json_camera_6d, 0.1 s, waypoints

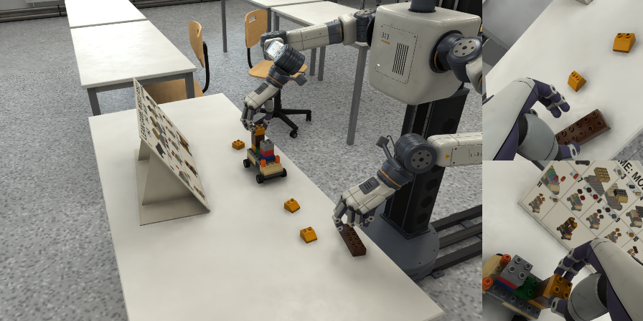R 54 -103 1211, 0 85 53, -91 22 -35, 25, tips 15 27 124, 23 67 125, 5 67 125, -10 43 56, -22 42 51. L 272 152 942, 2 85 53, 99 -11 13, 43, tips 15 -17 124, 24 -76 125, 6 -76 125, -10 -40 66, -21 -40 59. Base. Camera 1455, -2 -85 -53
{"right": {"position": [0.054, -0.103, 1.211], "rotation": [0.409, 0.478, -0.777, -0.912, 0.218, -0.347], "gripper": 0.025, "thumb": [0.015, 0.027, 0.124], "index": [0.023, 0.067, 0.125], "middle": [0.005, 0.067, 0.125], "ring": [-0.010, 0.043, 0.056], "little": [-0.022, 0.042, 0.051]}, "left": {"position": [0.272, 0.152, 0.942], "rotation": [-0.170, -0.520, 0.837, 0.985, -0.109, 0.132], "gripper": 0.043, "thumb": [0.015, -0.017, 0.124], "index": [0.024, -0.076, 0.125], "middle": [0.006, -0.076, 0.125], "ring": [-0.010, -0.040, 0.066], "little": [-0.021, -0.040, 0.059]}, "base": [0.000, 0.000, 0.000]}

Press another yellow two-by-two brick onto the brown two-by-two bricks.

{"right": {"position": [0.054, -0.092, 1.219], "rotation": [0.410, 0.480, -0.776, -0.912, 0.223, -0.344], "gripper": 0.011, "thumb": [0.017, 0.058, 0.112], "index": [0.022, 0.050, 0.119], "middle": [0.005, 0.051, 0.118], "ring": [-0.010, 0.043, 0.056], "little": [-0.022, 0.042, 0.051]}, "left": {"position": [0.271, 0.153, 0.942], "rotation": [-0.170, -0.521, 0.837, 0.985, -0.110, 0.132], "gripper": 0.044, "thumb": [0.015, -0.018, 0.124], "index": [0.024, -0.076, 0.125], "middle": [0.006, -0.076, 0.125], "ring": [-0.010, -0.040, 0.065], "little": [-0.021, -0.040, 0.059]}, "base": [-0.001, 0.000, 0.000]}
